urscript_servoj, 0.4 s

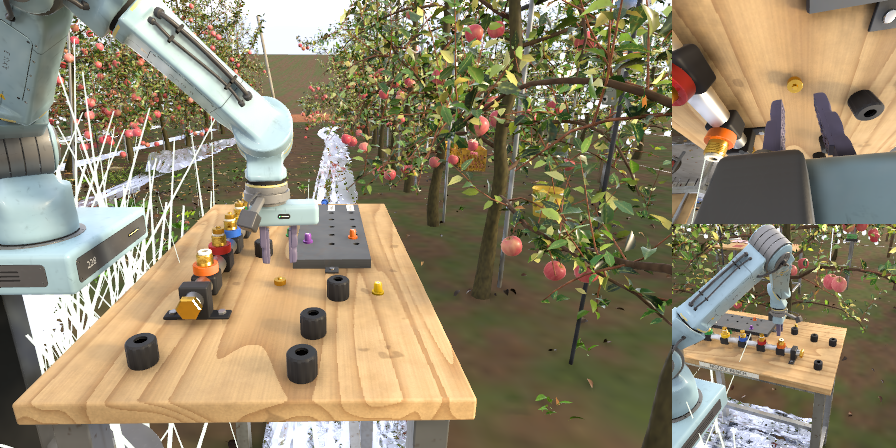R joints 49 49 44 105 -61 54 -89, 541 -165 904, 0 0 -100, 100 8 0, 30. Torso joints 547. Camera 638 -800 1155, 1 95 -30, 100 -1 0
servoj([0.8496, 0.8593, 0.7699, 1.8295, -1.0646, 0.9372, -1.5525])
rq_move(148)
set_torso([0.547])

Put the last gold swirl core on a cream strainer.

servoj([0.8429, 0.8712, 0.7575, 1.8312, -1.0746, 0.9171, -1.5357])
